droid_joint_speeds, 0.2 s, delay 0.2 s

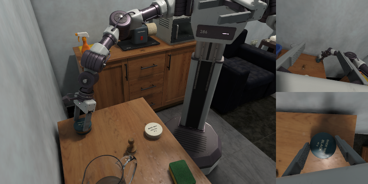R joints 82 41 -117 44 -44 5 -51, 665 -505 44, 33 -16 -93, -45 -90 0, 79. L joints 73 30 -34 135 -62 -30 -56, 500 -42 521, 57 -82 -7, -81 -57 16, 104. Torso joints 768. Camera 1116 -48 642, -76 -29 -58, -35 94 -1

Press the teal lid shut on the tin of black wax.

[-0.03, 0.00, 0.00, -0.02, 0.03, 0.01, 0.00, 0.35, 0.00, 0.00, 0.00, 0.00, 0.00, 0.00, 0.00, 0.00, 0.000]
